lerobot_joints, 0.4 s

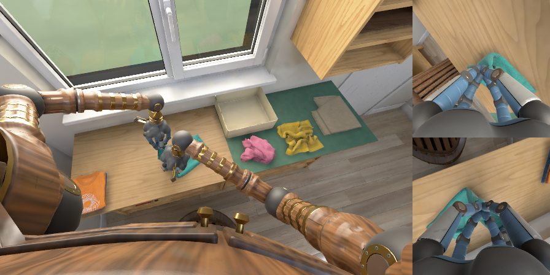R joints 11 18 -76 98 28 -87 18, 382 235 999, -7 29 -95, 63 75 18, 1, tips 0 -10 178, 11 2 179, -1 10 178, -13 3 176. L joints 57 72 -126 100 75 -75 -93, 483 332 997, -30 8 -95, 78 60 -20, 0, tips 0 7 181, 9 -3 183, -3 -6 177, -15 0 176. Torso joints 671. Base. Camera 101 13 1896, 46 7 -88, 15 -99 0
{"right_j1.pos": 10.7, "right_j2.pos": 18.1, "right_j3.pos": -76.1, "right_j4.pos": 97.5, "right_j5.pos": 27.9, "right_j6.pos": -86.8, "right_j7.pos": 17.9, "right_grip.pos": 0, "right_thumb_x.pos": 0.0, "right_thumb_y.pos": -9.9, "right_thumb_z.pos": 178.5, "right_index_x.pos": 10.8, "right_index_y.pos": 2.0, "right_index_z.pos": 179.0, "right_middle_x.pos": -1.0, "right_middle_y.pos": 10.4, "right_middle_z.pos": 178.4, "right_ring_x.pos": -12.7, "right_ring_y.pos": 3.3, "right_ring_z.pos": 175.8, "left_j1.pos": 57.4, "left_j2.pos": 72.2, "left_j3.pos": -125.5, "left_j4.pos": 99.7, "left_j5.pos": 75.0, "left_j6.pos": -74.5, "left_j7.pos": -93.0, "left_grip.pos": 0, "left_thumb_x.pos": 0.0, "left_thumb_y.pos": 6.9, "left_thumb_z.pos": 181.2, "left_index_x.pos": 9.0, "left_index_y.pos": -2.7, "left_index_z.pos": 183.1, "left_middle_x.pos": -2.8, "left_middle_y.pos": -5.9, "left_middle_z.pos": 176.6, "left_ring_x.pos": -14.9, "left_ring_y.pos": 0.2, "left_ring_z.pos": 176.2, "t1.pos": 670.8, "forward.pos": 0.0, "left.pos": 0.0, "turn_left.pos": 0.0}

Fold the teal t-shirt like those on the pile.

{"right_j1.pos": 7.2, "right_j2.pos": 19.4, "right_j3.pos": -75.3, "right_j4.pos": 96.4, "right_j5.pos": 29.1, "right_j6.pos": -85.8, "right_j7.pos": 18.8, "right_grip.pos": 0, "right_thumb_x.pos": 0.0, "right_thumb_y.pos": 15.2, "right_thumb_z.pos": 161.0, "right_index_x.pos": -25.6, "right_index_y.pos": 0.4, "right_index_z.pos": 150.1, "right_middle_x.pos": 0.3, "right_middle_y.pos": -24.6, "right_middle_z.pos": 151.0, "right_ring_x.pos": 16.3, "right_ring_y.pos": 0.3, "right_ring_z.pos": 154.1, "left_j1.pos": 60.2, "left_j2.pos": 72.7, "left_j3.pos": -126.5, "left_j4.pos": 101.0, "left_j5.pos": 74.5, "left_j6.pos": -74.1, "left_j7.pos": -92.9, "left_grip.pos": 0, "left_thumb_x.pos": 0.0, "left_thumb_y.pos": -24.5, "left_thumb_z.pos": 159.6, "left_index_x.pos": -37.2, "left_index_y.pos": 0.0, "left_index_z.pos": 148.6, "left_middle_x.pos": 0.2, "left_middle_y.pos": 26.5, "left_middle_z.pos": 150.8, "left_ring_x.pos": 16.3, "left_ring_y.pos": -0.3, "left_ring_z.pos": 154.1, "t1.pos": 670.5, "forward.pos": 3.4, "left.pos": -5.2, "turn_left.pos": -1.5}
